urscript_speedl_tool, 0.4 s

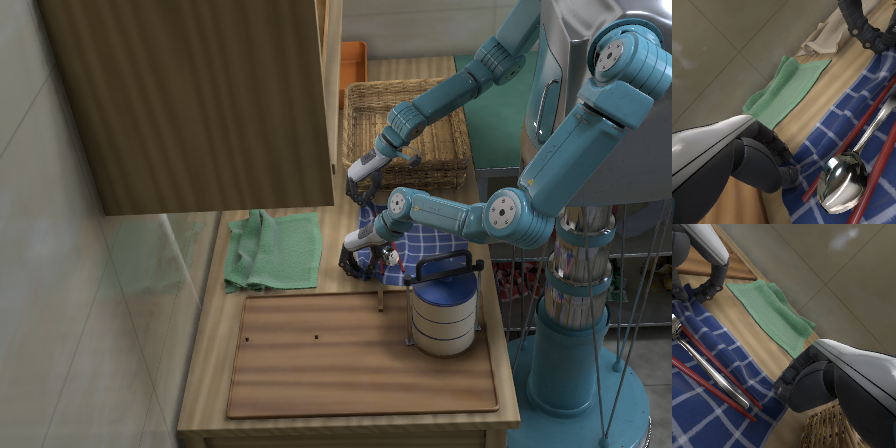R -17 1182 1537, 0 100 0, -99 0 -12, 0, tips 14 49 120, 19 55 125, 4 55 124. L -29 1207 1327, 0 100 0, 99 0 -16, 7, tips 16 -39 123, 21 -60 124, 4 -63 125. Base. Camera 1221, -5 63 78, 100 7 0

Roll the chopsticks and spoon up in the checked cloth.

speedl(in_tool([0.000, 0.000, 0.000, 0.00, 0.00, 0.00]), a=5) # right
rq_move(255) # right
set_thumb([0.000, 0.000, 0.000]) # right
set_index([0.000, 0.000, 0.000]) # right
set_middle([0.000, 0.000, 0.000]) # right
speedl(in_tool([0.000, 0.000, 0.000, 0.00, 0.00, 0.00]), a=5) # left
rq_move(222) # left
set_thumb([-0.001, 0.007, 0.001]) # left
set_index([0.001, -0.003, 0.002]) # left
set_middle([0.000, 0.000, 0.000]) # left
set_base([0.000, 0.000, 0.000])
